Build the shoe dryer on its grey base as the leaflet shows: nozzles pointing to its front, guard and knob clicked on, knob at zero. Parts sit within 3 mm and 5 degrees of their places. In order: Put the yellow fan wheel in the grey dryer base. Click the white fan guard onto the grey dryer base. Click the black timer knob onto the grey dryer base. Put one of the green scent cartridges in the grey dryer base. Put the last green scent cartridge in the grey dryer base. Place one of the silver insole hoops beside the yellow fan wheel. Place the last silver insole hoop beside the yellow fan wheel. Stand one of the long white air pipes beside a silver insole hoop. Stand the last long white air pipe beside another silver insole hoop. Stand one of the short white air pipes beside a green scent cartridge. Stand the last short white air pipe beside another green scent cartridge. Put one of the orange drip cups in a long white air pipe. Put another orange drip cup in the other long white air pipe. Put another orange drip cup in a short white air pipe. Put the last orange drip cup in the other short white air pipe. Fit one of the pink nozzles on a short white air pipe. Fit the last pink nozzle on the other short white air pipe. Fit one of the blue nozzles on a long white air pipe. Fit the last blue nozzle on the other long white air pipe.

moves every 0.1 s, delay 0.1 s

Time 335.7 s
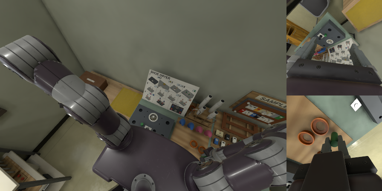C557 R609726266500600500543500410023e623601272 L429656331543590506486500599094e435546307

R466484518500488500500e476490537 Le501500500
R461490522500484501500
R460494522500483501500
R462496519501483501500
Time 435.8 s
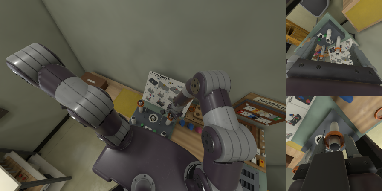C557 R553695327500600500545500411055e554571306 L429660331544590506486500599094e437550307

R501504499
R501505498
R500505498
R501499499
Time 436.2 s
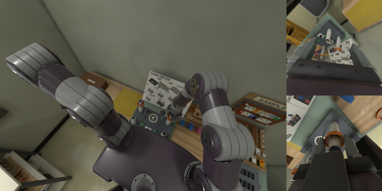C557 R553697327500600500545500411055e554573307 L429660331544590506486500599094e437550307

R501499499
hold
hold
hold
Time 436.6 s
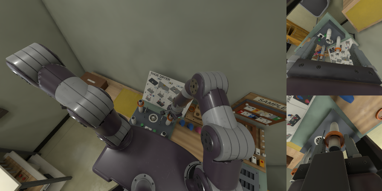C557 R553697327500600500545500411055e554573307 L429660331544590506486500599094e437550306

hold
R500500499500500500525
hold
hold
R501499499
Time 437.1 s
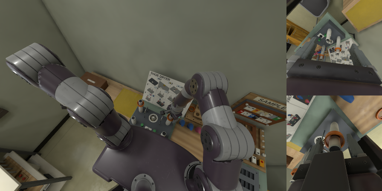C557 R553697327500600500545500411080e554573307 L429660331544590506486500599094e437550307

hold
hold
R501487498
R502473498
R507466495500499500500
